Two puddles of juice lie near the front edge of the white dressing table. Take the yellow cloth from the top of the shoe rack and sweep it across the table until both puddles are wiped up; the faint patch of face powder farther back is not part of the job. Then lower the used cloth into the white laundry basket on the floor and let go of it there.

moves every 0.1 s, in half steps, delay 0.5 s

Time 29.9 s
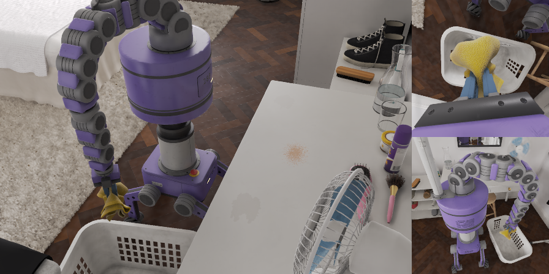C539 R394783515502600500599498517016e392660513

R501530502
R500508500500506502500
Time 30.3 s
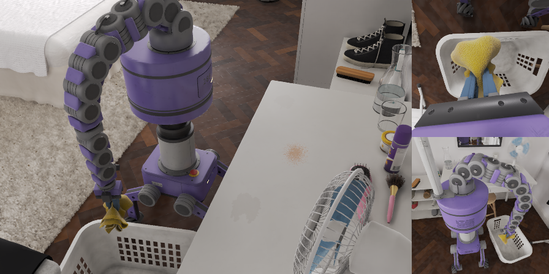C539 R392804517501600500600499490016e392682517

R501498502500506500500
hold
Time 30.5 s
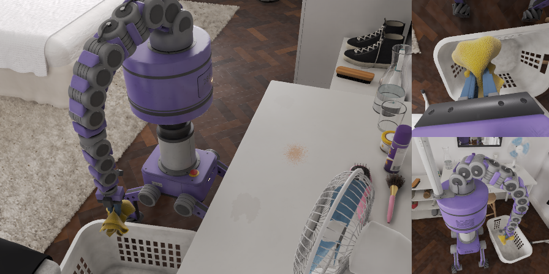C539 R392809517501600500599499485016e393686518

hold
R502496500500504500500
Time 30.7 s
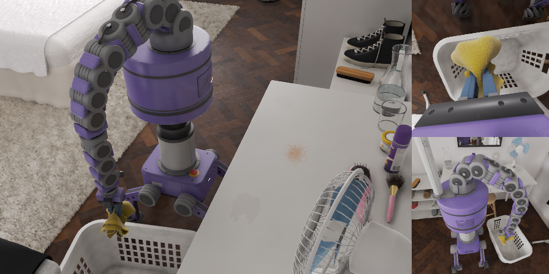C539 R392808517500600500599500485016e393686518

hold
R500496500
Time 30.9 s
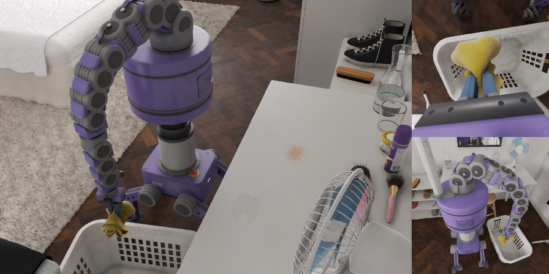C539 R392809517500600500599500484016e393686518

R500496500500504500500
hold
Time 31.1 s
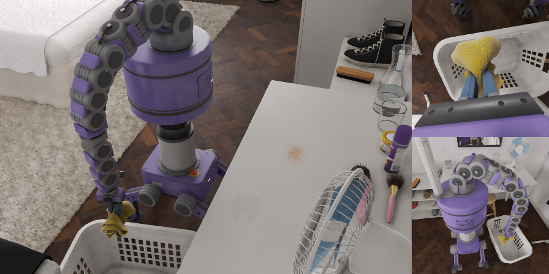C539 R392809517500600500599500484016e393686518

hold
hold
